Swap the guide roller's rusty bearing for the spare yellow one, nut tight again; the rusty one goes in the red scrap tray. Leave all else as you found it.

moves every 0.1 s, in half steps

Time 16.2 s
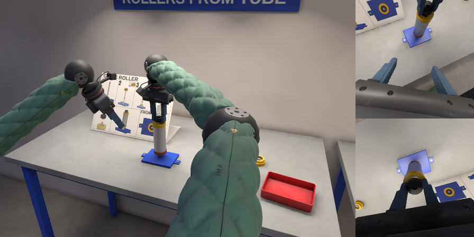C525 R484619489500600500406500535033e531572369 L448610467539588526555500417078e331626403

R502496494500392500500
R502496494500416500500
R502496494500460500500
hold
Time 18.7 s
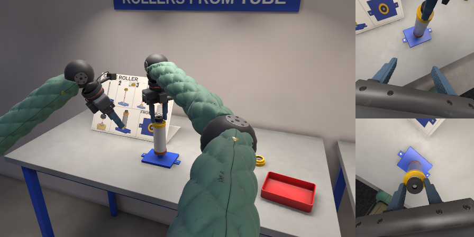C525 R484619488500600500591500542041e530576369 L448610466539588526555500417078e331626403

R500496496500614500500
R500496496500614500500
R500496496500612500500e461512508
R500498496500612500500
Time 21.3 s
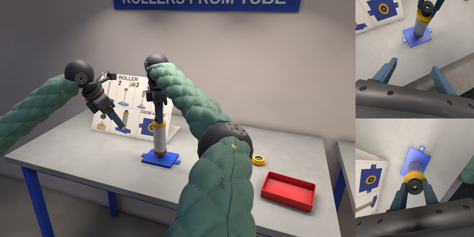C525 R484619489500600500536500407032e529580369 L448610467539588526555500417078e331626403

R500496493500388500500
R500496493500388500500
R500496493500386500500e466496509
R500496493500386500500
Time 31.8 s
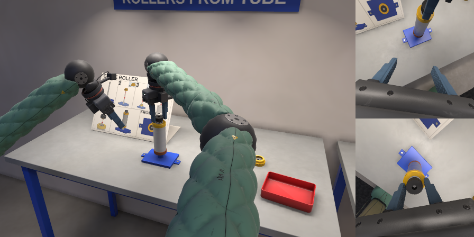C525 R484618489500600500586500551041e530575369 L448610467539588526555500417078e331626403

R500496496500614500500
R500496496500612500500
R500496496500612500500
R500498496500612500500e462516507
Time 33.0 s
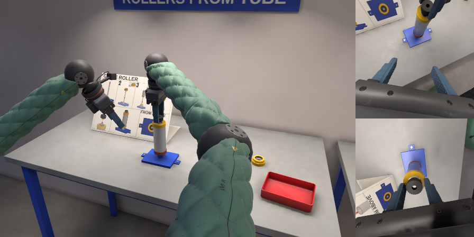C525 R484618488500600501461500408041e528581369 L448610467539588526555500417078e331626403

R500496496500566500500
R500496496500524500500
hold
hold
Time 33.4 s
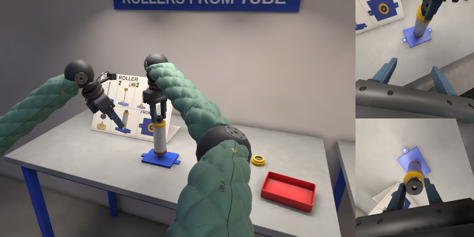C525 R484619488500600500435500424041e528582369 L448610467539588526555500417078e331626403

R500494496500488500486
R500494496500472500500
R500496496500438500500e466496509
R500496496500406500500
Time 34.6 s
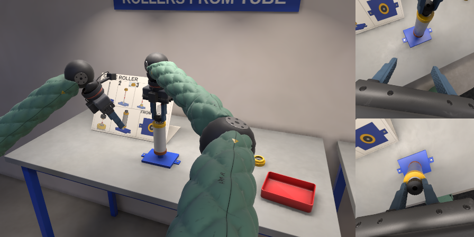C525 R484618489500600500593500464033e530577369 L448611467539588526555500417078e331626403

R500496493500388500500
R500496493500388500500e467496507
R500496493500386500500
R503496492500388500500
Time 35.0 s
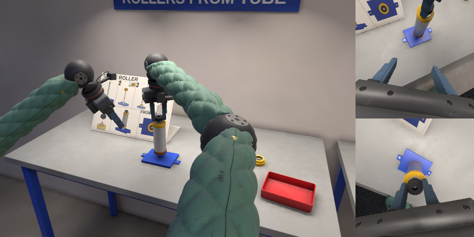C525 R483618489500600500590500544033e530575369 L448610467539588526555500417078e331626403

R503496492500386500500
R503496492500386500500
R502496494501390498500
R502496494501386498500e463500509
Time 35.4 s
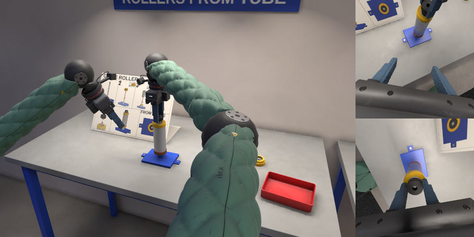C525 R483618489500600500527500596033e531573369 L448610467539588526555500417078e331626403

R502496494501388498500
R503496495500388500500
R503496495500388500500
R503496495501388498500
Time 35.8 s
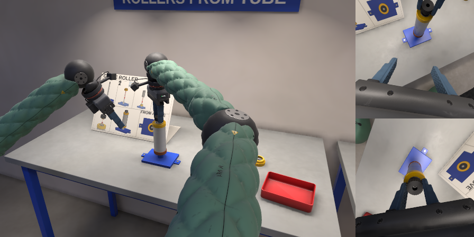C525 R483618488500600500447500585033e531572369 L448610466539588526555500417078e331626403

R503496495501386498500
R503496495500388500500
R502496497500390500500
R502496497500396500500
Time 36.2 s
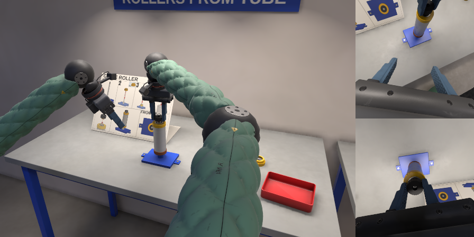C525 R484618488500600500402500518033e531571369 L448610466539588526555500417078e331626403

R502496497500432500500
hold
hold
R500496496502500501500
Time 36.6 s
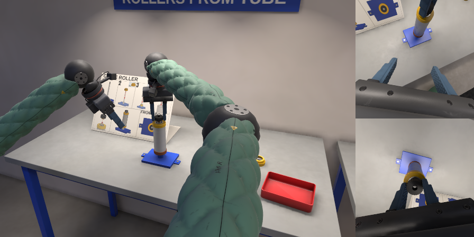C525 R484618488500600500401500488033e531570369 L448610467539588526555500417078e331626403

hold
hold
hold
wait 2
R499496497500500500500
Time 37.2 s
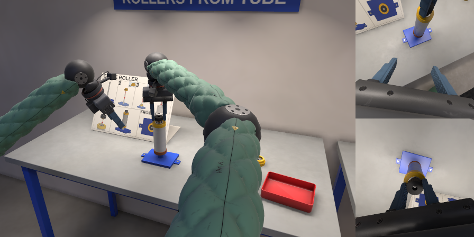C525 R484618488500600500401500488033e531570369 L448610467539588526555500417078e331626403

hold
hold
R501496498500512500510e460514507
R501496498500528500508 Le508506503
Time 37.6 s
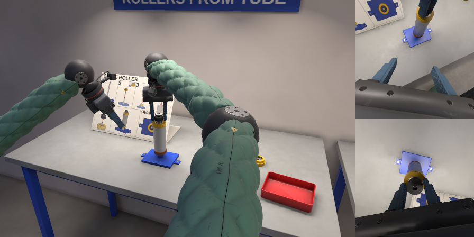C525 R484618489500600500400500494043e531571369 L448610467539588526555500417078e331626403

R499496497500562500500
R499498494500594500500
R500492496502608501500
R502496494502610501500
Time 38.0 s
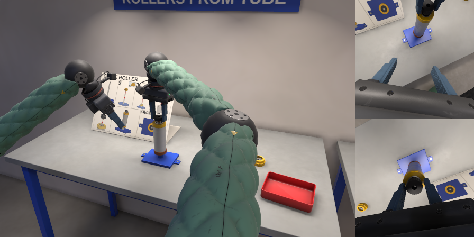C525 R484618489500600500419500558041e530573369 L448610467539588526555500417078e331626403

R502496494500610500500
R500496496500610500500
R499496497500610500500
R500498496500608500500
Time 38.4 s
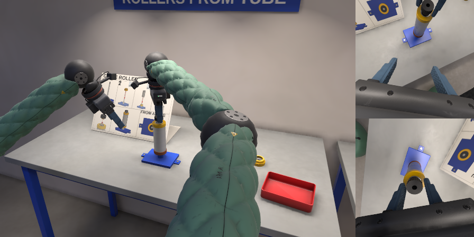C525 R483618489500600500488500599041e530573369 L448610467539588526555500417078e331626403

R500498496500610500500
R500496496500608500500
R500496496502612501500
R502496494502610501500
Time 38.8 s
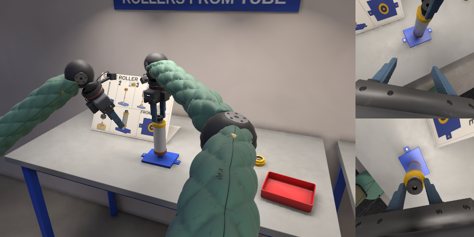C525 R484618489500600501564500577041e530574369 L448610467539588526555500417078e331626403

R502496494500612500500
R500496496500608500500
R499496497500608500500
R500496496500610500500e461510508
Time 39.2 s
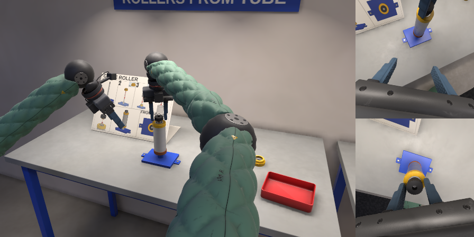C525 R484618489500600500600500506041e530575370 L448610467539588526555500417078e331626403

R500496496500610500500
R500498496500610500500
R500498496500608500500
R500496496502608501500
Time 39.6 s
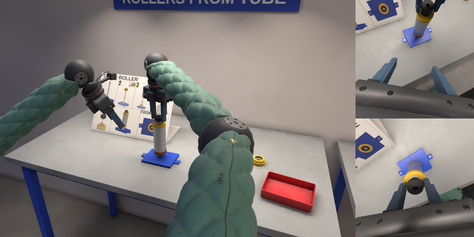C525 R483618489500600500572500431041e529577370 L448610467539588526555500417078e331626403

R500496496500610500500
R502496494500610500500e461512508
R500496496500610500500
R500498496500602500500
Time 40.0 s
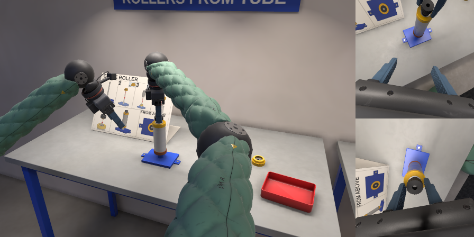C525 R484618489500600500500500400041e528580370 L448610467539588526555500417078e331626403

R500496496500566500500
hold
hold
hold
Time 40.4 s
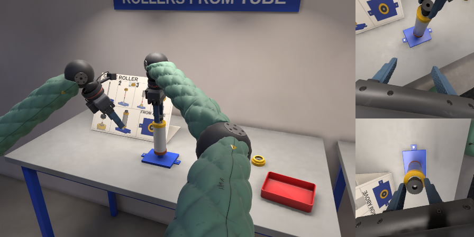C525 R484618489500600500481500402041e528580370 L448610467539588526555500417078e331626403

R500496496500488500486
R500496496500472500500
R500496496502440501500
R500496496502408501500
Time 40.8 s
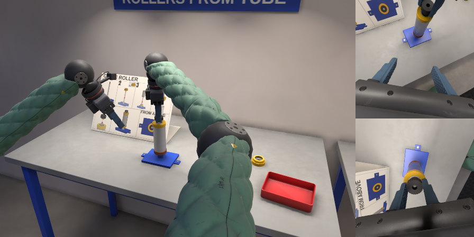C525 R483618489500600500512500401033e528580369 L448610467539588526555500417078e331626403

R500496496500390500500
R500494496500388500500
R500494496500388500500
R500494496500390500500
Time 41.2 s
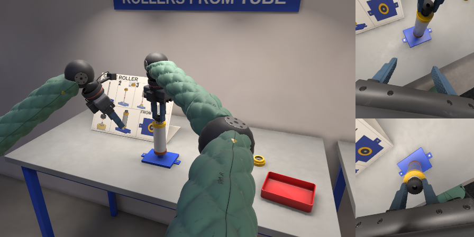C525 R484618489500600500581500441033e529577370 L448610467539588526555500417078e331626403

R500494496502390501500e467498510
R500494496502388501500
R500494496502390501500
R500494496502388501500
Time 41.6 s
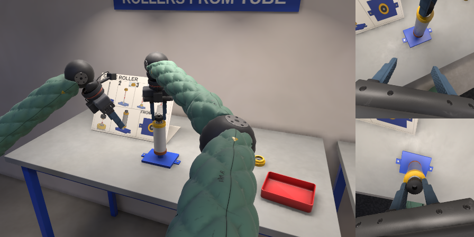C525 R484618488500600500598500520033e529576369 L448610467539588526555500417078e331626403

R500492496500388500500
R500492496500388500500
R500492496502390501500
R500492496500388500500
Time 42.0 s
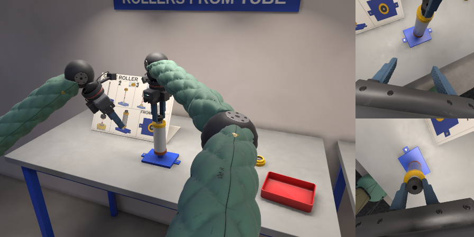C525 R484618489500600500552500585033e530574369 L448610467539588526555500417078e331626403

R500492496500390500500
R500492496502390501500
R500492496502388501500e465502511
R500490496500390500500
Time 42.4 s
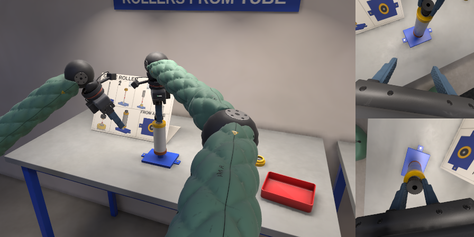C525 R484618489500600500472500596033e530573369 L448611467539588526555500417078e331626403

R500490496500392500500
R500490496502390501500
R500490496502388501500
R500496496501388498500
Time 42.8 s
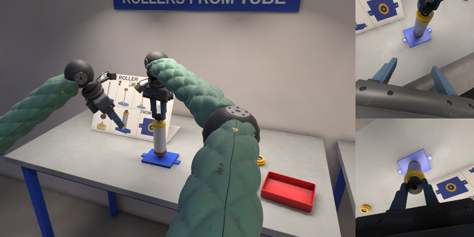C525 R484617488499600500411499545033e531571369 L448610466539588526555500417078e331626403

R500498496501392498500
R500496496500398500500
R502496497500434500500
R500496496500478500500
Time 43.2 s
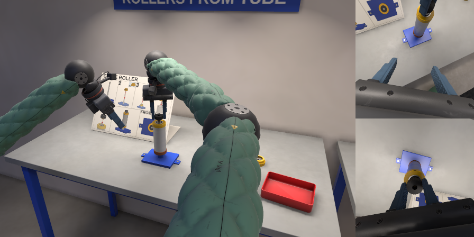C525 R484617489500600500401500488033e531570369 L448610467539588526555500417078e331626403

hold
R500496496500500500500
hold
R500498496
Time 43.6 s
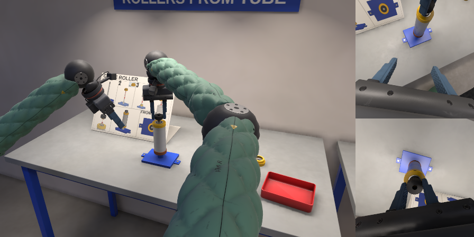C525 R484617489500600500401500487033e531569369 L448610467539588526555500417078e331626403

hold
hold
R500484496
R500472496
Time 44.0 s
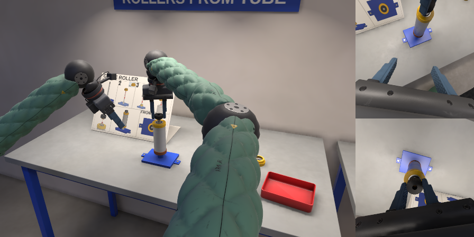C525 R483615489500600500401500487033e531569369 L448610467539588526555500417078e331626403

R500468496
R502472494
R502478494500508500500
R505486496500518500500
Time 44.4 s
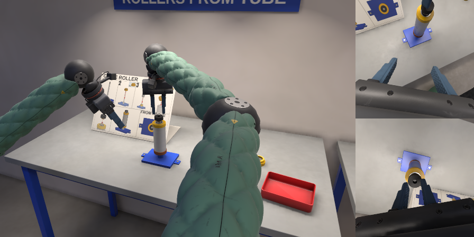C525 R484611488500600500400500492027e531566369 L448610466539588526555500417078e331626403

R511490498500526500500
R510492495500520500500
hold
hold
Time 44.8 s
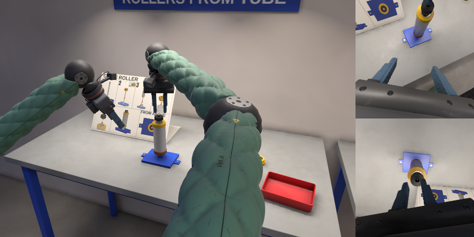C525 R485610488500600500400500503027e531566369 L448610467539588526555500417078e331626403

R500498493500502500519
R497502493500516500500
R496510495502532501500
R495518497502538501500
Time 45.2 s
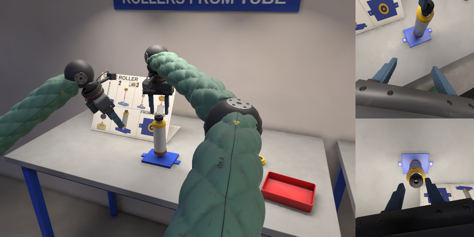C525 R484612488500600500402500518046e532567369 L448610466539588526555500417078e331626403

R498524496500538500500
R498526496500538500500
R499524494500544500500
R500512496500568500500
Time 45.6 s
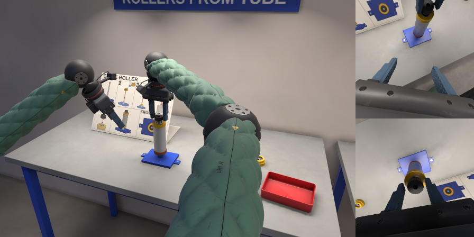C525 R484618488500600500413500549046e531570369 L448610467539588526555500417078e331626403

R500502496500594500500
R500496496502608501500
R502496494502610501500
R503496495500608500500
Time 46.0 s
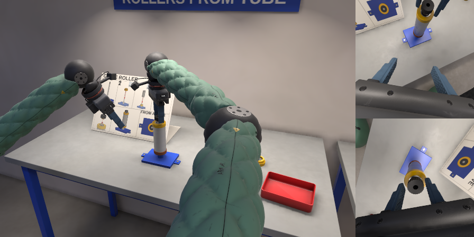C525 R484618488500600500473500596046e532571369 L448610466539588526555500417078e331626403

R500496496500602500500
R499496497500564500500
R500496496
hold
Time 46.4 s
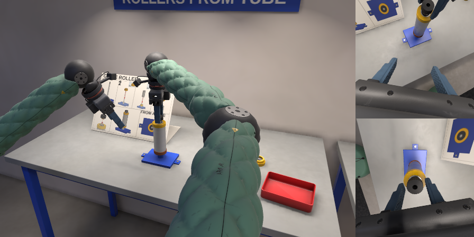C525 R484618488500600500511500599046e531571369 L448610467539588526555500417078e331626403

hold
R500496496502490501480e466514509
R500496496502476501500
R500498496500448500500
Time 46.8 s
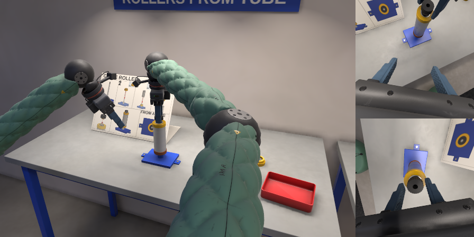C525 R484618488500600501498499600037e531572369 L448610467539588526555500417078e331625403

R500496496500422500500
R498494492498408499500
R501494491500404500500
R501492491500404500500
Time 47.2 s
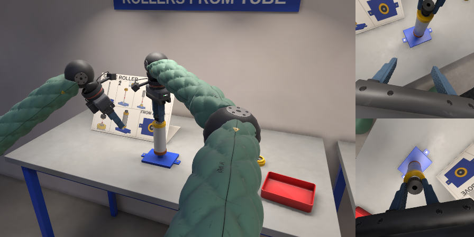C525 R484618489500600501438499578033e531571369 L448611467539588526555500417078e331625403

R503492492500404500500
R503492492500402500500
R503492495501402498500
R503490495501402498500
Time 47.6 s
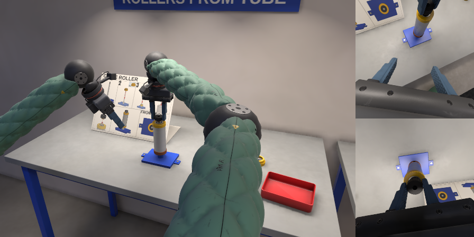C525 R483618488500600500402500519034e532570369 L448610466539588526555500417078e331625403

R503492495500410500500
R503492495500442500500
R503492495500478500500
hold
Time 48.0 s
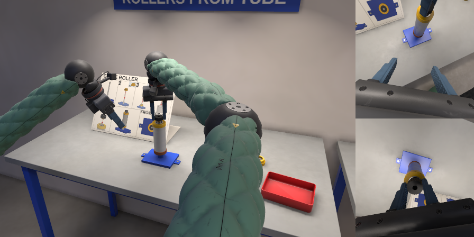C525 R484617488500600500401500486032e532569369 L448610467539588526555500417078e331625403

hold
R502496494500500500500
hold
hold
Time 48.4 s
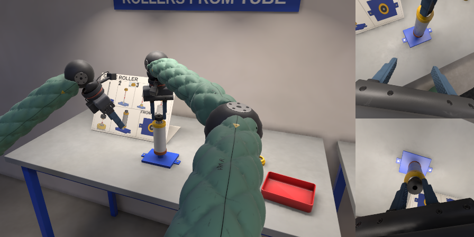C525 R484617488499600500401499485032e532569369 L448610467539588526555500417078e331625403

hold
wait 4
R502496494500502500510
R500494496500510500509
R502494497500524500500
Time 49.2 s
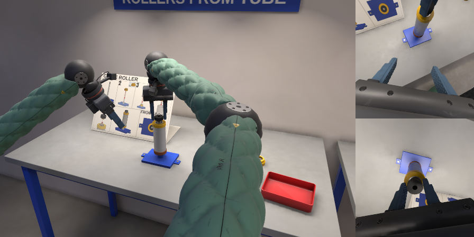C525 R484617488500600500400500491041e532569369 L448610467539588526555500417078e331625402

R502496497500556500500
R500498496500588500500
R498498496500604500500
R499498497500606500500
